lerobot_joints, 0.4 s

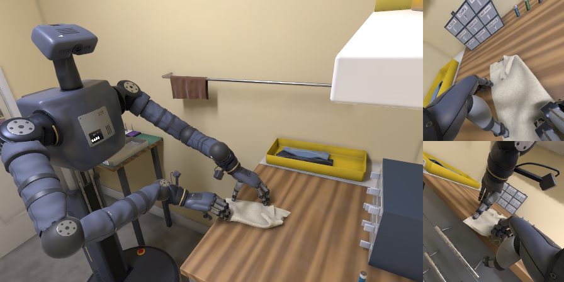R joints 56 25 -93 102 -7 -59 91, 552 32 136, 38 22 -90, 87 24 43, 54, tips 15 12 124, 22 81 125, 4 82 125, -12 82 121, -27 84 109. L joints 46 19 -48 83 15 -81 51, 643 126 148, 0 3 -100, -99 -17 0, 96, tips 15 12 123, 21 -105 125, 4 -108 125, -12 -105 122, -28 -100 105. Torso joints 756. Base. Camera 860 -591 768, -40 81 -44, 91 40 -8
{"right_j1.pos": 56.5, "right_j2.pos": 25.1, "right_j3.pos": -92.6, "right_j4.pos": 102.1, "right_j5.pos": -7.1, "right_j6.pos": -58.9, "right_j7.pos": 90.8, "right_grip.pos": 56, "right_thumb_x.pos": 14.7, "right_thumb_y.pos": 12.5, "right_thumb_z.pos": 124.3, "right_index_x.pos": 21.5, "right_index_y.pos": 80.6, "right_index_z.pos": 125.3, "right_middle_x.pos": 4.0, "right_middle_y.pos": 81.6, "right_middle_z.pos": 125.4, "right_ring_x.pos": -12.5, "right_ring_y.pos": 81.8, "right_ring_z.pos": 121.5, "right_little_x.pos": -27.4, "right_little_y.pos": 83.7, "right_little_z.pos": 109.5, "left_j1.pos": 45.8, "left_j2.pos": 18.6, "left_j3.pos": -48.3, "left_j4.pos": 83.5, "left_j5.pos": 14.6, "left_j6.pos": -81.3, "left_j7.pos": 51.0, "left_grip.pos": 100, "left_thumb_x.pos": 14.6, "left_thumb_y.pos": 11.8, "left_thumb_z.pos": 122.8, "left_index_x.pos": 21.2, "left_index_y.pos": -104.6, "left_index_z.pos": 124.6, "left_middle_x.pos": 4.1, "left_middle_y.pos": -107.6, "left_middle_z.pos": 124.9, "left_ring_x.pos": -12.4, "left_ring_y.pos": -104.8, "left_ring_z.pos": 121.8, "left_little_x.pos": -27.6, "left_little_y.pos": -99.7, "left_little_z.pos": 104.8, "t1.pos": 756.0, "forward.pos": 0.0, "left.pos": 0.0, "turn_left.pos": 0.0}

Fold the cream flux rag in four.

{"right_j1.pos": 56.4, "right_j2.pos": 25.0, "right_j3.pos": -92.7, "right_j4.pos": 101.9, "right_j5.pos": -6.8, "right_j6.pos": -58.9, "right_j7.pos": 90.7, "right_grip.pos": 55, "right_thumb_x.pos": 14.8, "right_thumb_y.pos": 12.4, "right_thumb_z.pos": 124.3, "right_index_x.pos": 21.5, "right_index_y.pos": 80.8, "right_index_z.pos": 125.3, "right_middle_x.pos": 4.0, "right_middle_y.pos": 79.1, "right_middle_z.pos": 125.3, "right_ring_x.pos": -12.4, "right_ring_y.pos": 82.0, "right_ring_z.pos": 121.5, "right_little_x.pos": -27.4, "right_little_y.pos": 83.1, "right_little_z.pos": 109.5, "left_j1.pos": 44.8, "left_j2.pos": 19.6, "left_j3.pos": -49.0, "left_j4.pos": 86.0, "left_j5.pos": 11.8, "left_j6.pos": -80.5, "left_j7.pos": 52.4, "left_grip.pos": 100, "left_thumb_x.pos": 14.7, "left_thumb_y.pos": 10.3, "left_thumb_z.pos": 123.3, "left_index_x.pos": 21.3, "left_index_y.pos": -104.4, "left_index_z.pos": 124.9, "left_middle_x.pos": 3.8, "left_middle_y.pos": -106.0, "left_middle_z.pos": 125.0, "left_ring_x.pos": -12.4, "left_ring_y.pos": -104.6, "left_ring_z.pos": 121.8, "left_little_x.pos": -28.4, "left_little_y.pos": -102.3, "left_little_z.pos": 103.0, "t1.pos": 755.8, "forward.pos": 0.1, "left.pos": 0.0, "turn_left.pos": 0.0}
